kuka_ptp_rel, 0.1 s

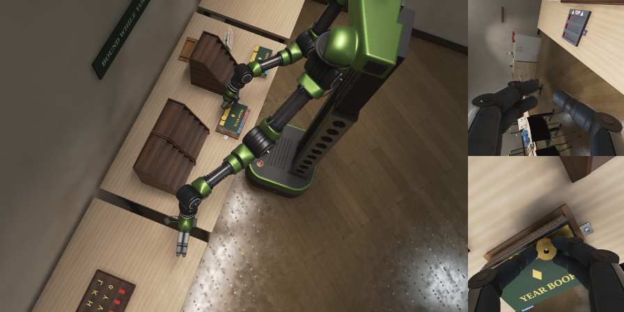R joints -43 7 79 15 -49 156, 423 135 87, 0 0 -100, -48 -88 1, 17, tips 0 -19 145, 12 16 147, -12 15 146. L joints 59 38 55 -18 -71 47, 359 924 300, -19 91 -37, 13 -35 -93, 18, tips 0 18 146, 12 -17 147, -12 -17 147. Torso joints 836. Base. Camera 225 1012 1723, 5 -35 -94, -94 -33 7

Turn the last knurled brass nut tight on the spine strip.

R: GRIP(18.7)
R: SET_thumb({thumb_x 0.0, thumb_y -1.3, thumb_z 1.3})
R: SET_index({index_x 0.0, index_y 1.1, index_z 0.0})
R: SET_middle({middle_x 0.0, middle_y 1.1, middle_z 0.1})
L: PTP_REL {A1 0.00, A2 0.04, A3 -0.10, A4 0.00, A5 0.05, A6 0.01}
L: GRIP(17.6)
